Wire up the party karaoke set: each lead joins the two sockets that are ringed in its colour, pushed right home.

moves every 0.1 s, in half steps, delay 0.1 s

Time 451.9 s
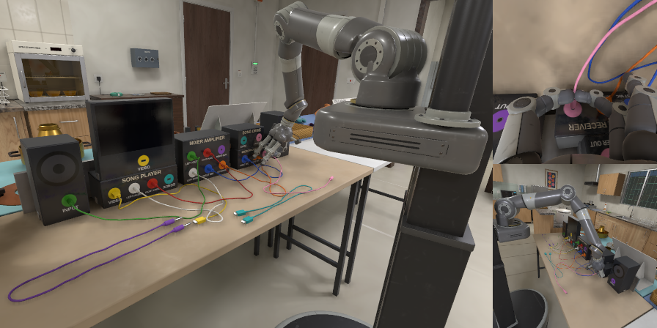C519 R534602570469594514432488428000t500488658i530594677m500509660r470594677e535466494

Rt500518488m500471478
R492498504t500520486m500468475
R492498506t500521485m500467473
hold
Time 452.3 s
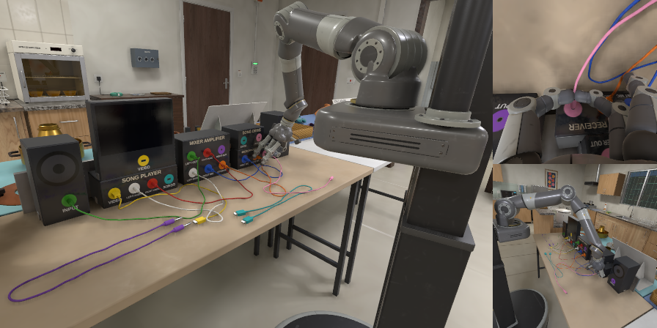C519 R534602570469594514432488428000t500488658i530595676m500508660r470594676e535466494

hold
hold
R492498502
R490498501
R490496503
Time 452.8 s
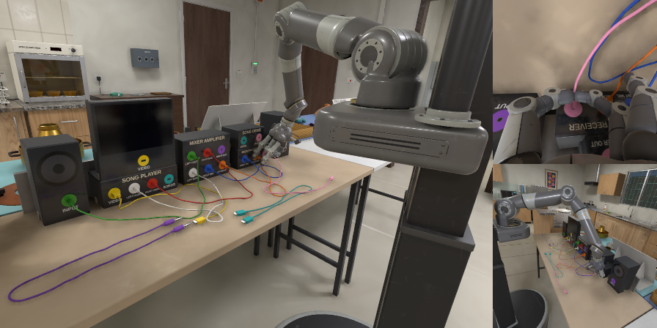C519 R534602570469594514432488428000t500488658i530595676m500508660r470594676e535466494

R490494505
R488494507500498500500
hold
R488496509
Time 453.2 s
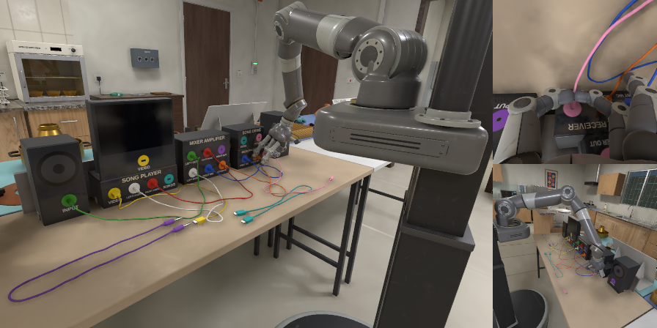C519 R534601570469594514432488428000t500488658i530595676m500508660r470594676e535466494

R486496509502496502500
R484498509
R482498509
R482494509
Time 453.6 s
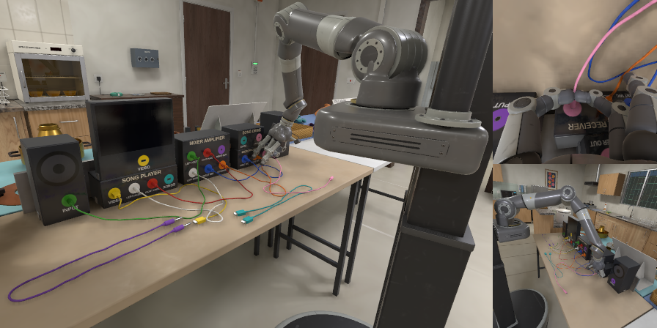C519 R533602570469594514433488427000t500488658i530595676m500508660r470594676e535466494

hold
R482494509
hold
hold
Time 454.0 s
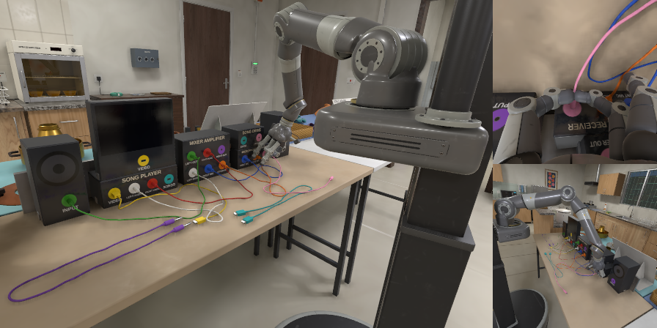C519 R533602570469594514433488427000t500488658i530595676m500508660r470594676e535466494

hold
R484492509
R482490509
R480490509
R479492511502496502500
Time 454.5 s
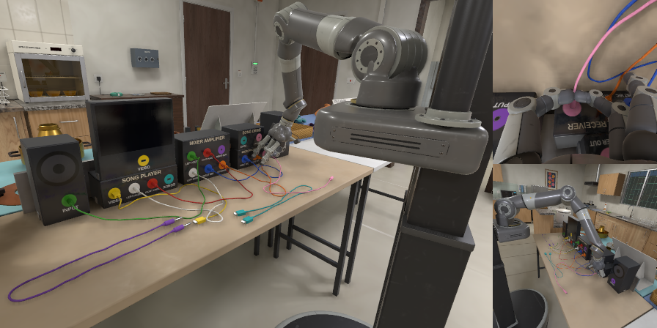C519 R533601570469594514433488427000t500488658i530595676m500508660r470594676e535466494

R479492513
R479492515
hold
R480496509
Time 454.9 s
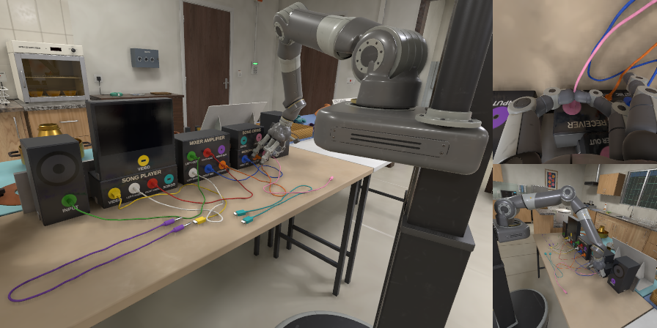C519 R532601571468594513433488427000t500488658i530595676m500508660r470594676e535466494

R479496511502496502500
hold
hold
R479494511
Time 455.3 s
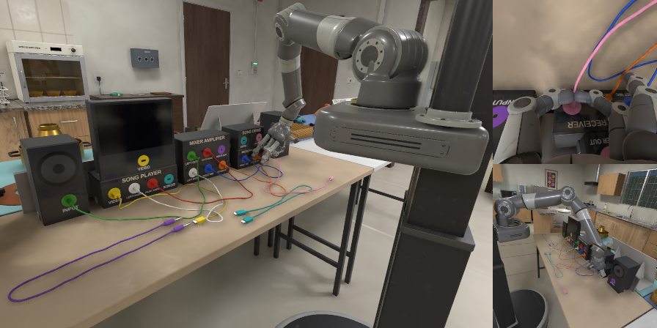C519 R532601571468594513434488426000t500488658i530595676m500508660r470594676e535467495

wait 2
R477494511
R475494511
R471494514
R469494514
R469494514502498502500
R471496516
hold
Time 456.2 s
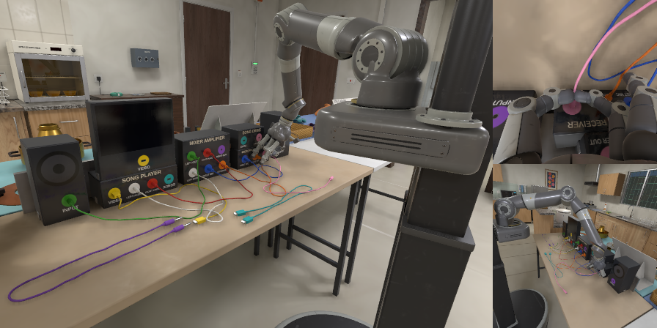C519 R532601571469594513433488426000t500488658i530595676m500508660r470594676e535467494

R473494516
R471494516
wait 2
R477494511502498502500
R484496507
R494498502500500500500
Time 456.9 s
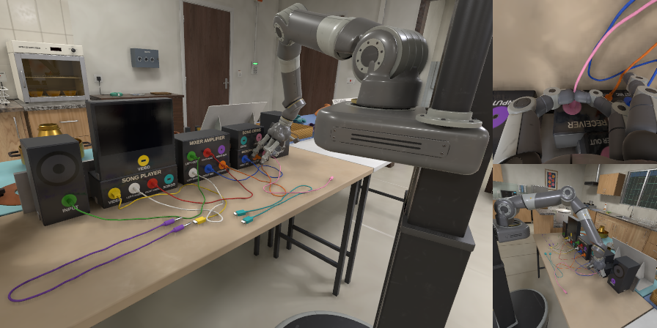C519 R532601571469594513433488426000t500488658i530595676m500508660r470594676e535467494

R500500498
R502500496
R504500496
hold
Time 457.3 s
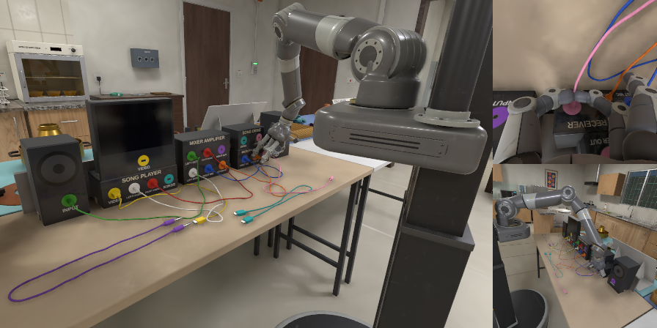C519 R532601571469594513433488427000t500488658i530595676m500508660r470595676e534466494

R504500496t500521485m500468474
Rt500519487i500501500m500471478r500501500
Rt500517489i500502499m500474481r500503499
Rt500516490i500503498m500475483r500504498
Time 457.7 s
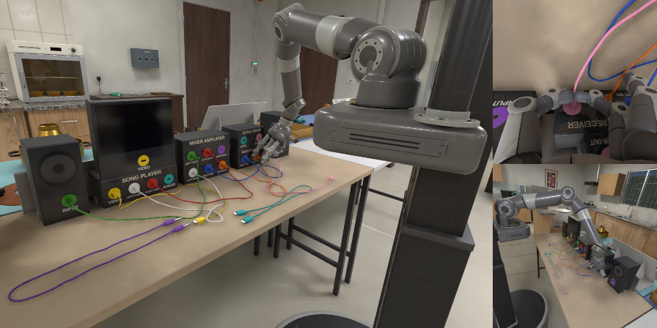C519 R533601571469594513433488426000t500488658i530595676m500508660r470595676e535467494

R502500496t500510493i500509495m500484488r500509495
R502498496t500497497i500520489m500501496r500518489
R508488494t500489500i500518489m500513499r500522486
R517476487500502500500t500487501i500516489m500515500
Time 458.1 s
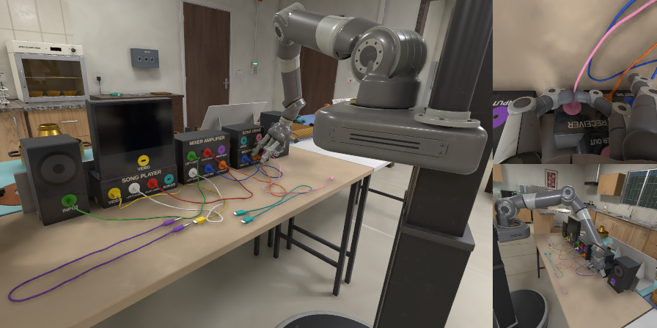C519 R533601571469594513433488426000t500486658i530606671m500508660r470605671e535466494

R533466476502514500500t500490501i500506495m500514502r500511491
R544466463504524502500t500495500i500506495m500506501
R550468457504530504500t500499500i500505496
R553474455504534502500i500505496
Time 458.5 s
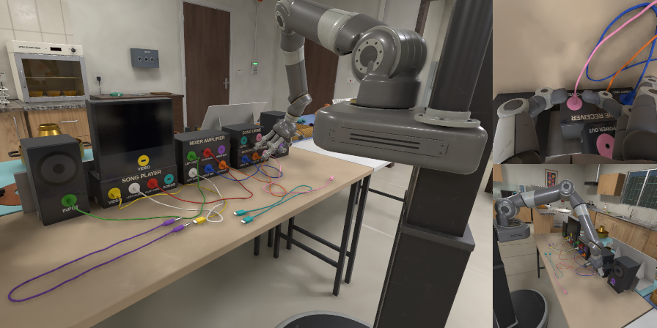C519 R539595566470594517426489433025t500475658i530618663m500523660r470623658e536457491

R553480453504534502500i500505496
R553484453504534502500i500503497
R555486453504534502500e507466482
R555490453504534502500
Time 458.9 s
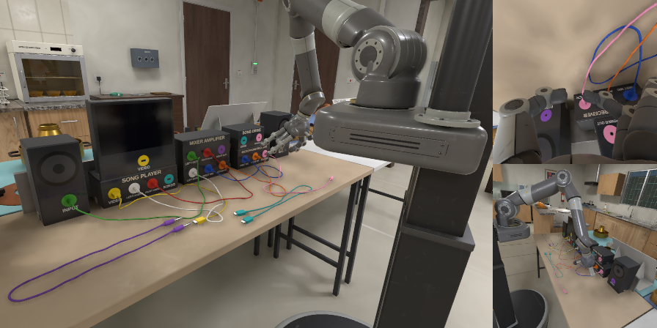C519 R550590557473592527413489452025t500475658i530623659m500523660r470624657e539446487

R553492453504534500500
R555492455506536500500
R553496453506534500500
R553498453506534500500
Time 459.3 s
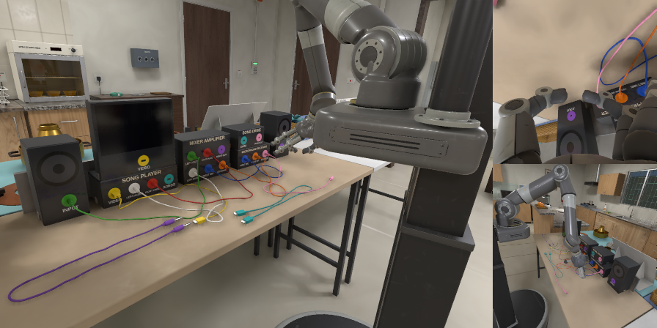C519 R564587546482591538403490480025t500475658i530625657m500523660r470624657e541440483

R553502453506534498500
R553504453504534498500
R553506451504536498500e478514499
R553510453506536498500
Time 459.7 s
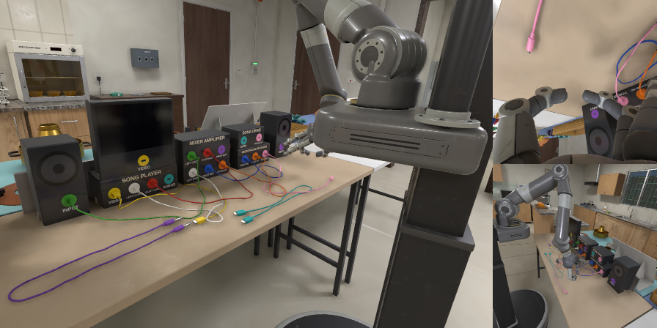C519 R576587535494589545401490506025t500475658i530625657m500523660r470624657e539439482

R551518455506534496500
R550526457506532496500
R540532464504526498500
R527536474502520498500
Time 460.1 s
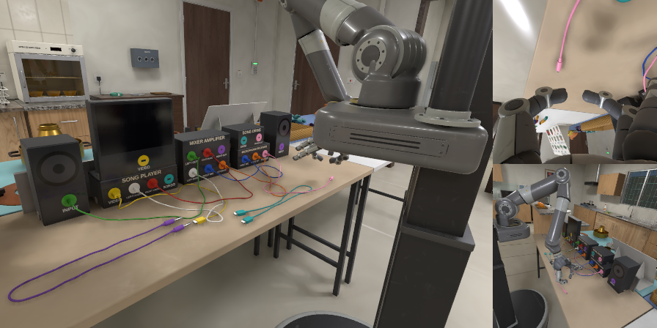C519 R587590526507587548405491529025t500475658i530625657m500523660r470624657e534445484

R515528487
R504518496
R500508498500500500500
hold
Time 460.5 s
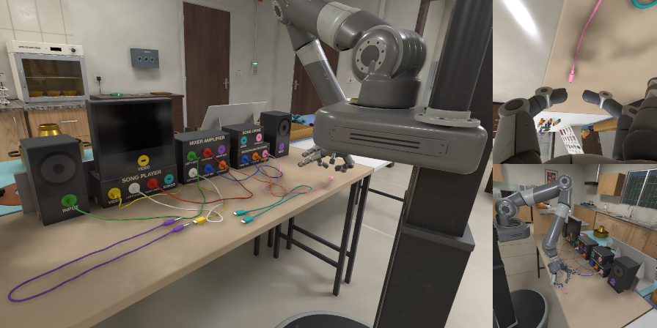C519 R593597521513586548409492540025t500475658i530625657m500523660r470624657e532453488

hold
hold
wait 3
R500512502500506500500
R502526504502512500500
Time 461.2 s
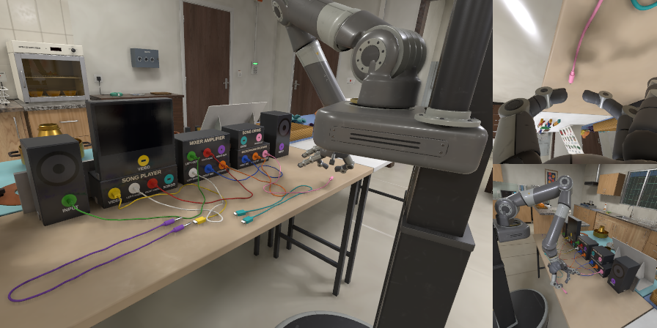C519 R593598521514586548409492540025t500475658i530625657m500523660r470624657e532453488

R502540504502512500500
R500546504500510500500
R500540502500508500500
R500530500
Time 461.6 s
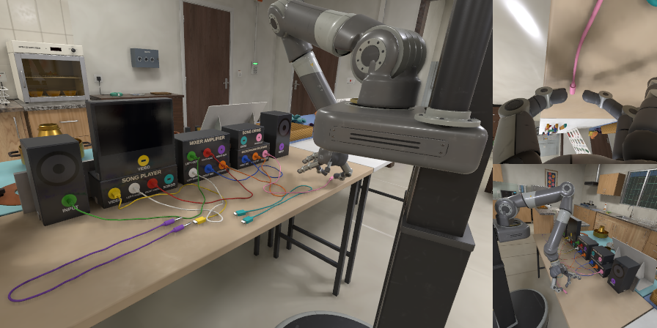C519 R593606522517586548412491547025t500475658i530625657m500523660r470624657e530461490

R500520498
R500512500
hold
Rt500503501m500495500
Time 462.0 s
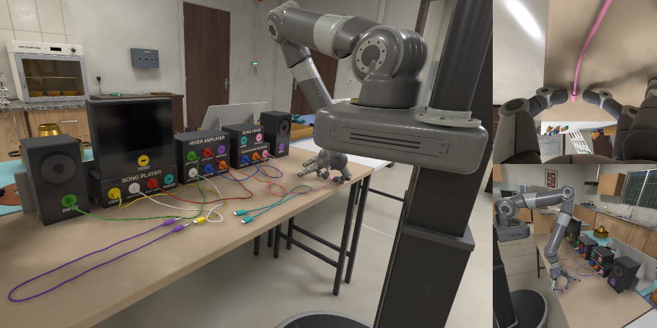C519 R593610522519586548413492549023t500477656i530625657m500523660r470624657e529466491

hold
Rm500495500
Rt500502501m500495500
Rm500495500
